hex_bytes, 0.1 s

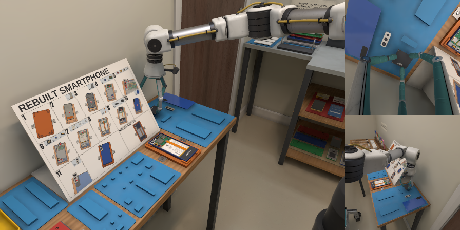R -69 575 947, -3 100 -3, -59 -4 -81, 42, tips 0 -25 198, 25 13 199, -26 13 199. Base. Camera 612, 1 54 84, 100 -1 0

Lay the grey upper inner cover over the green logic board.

92F82A7E680C805801D70800800800800800800800800800800800800
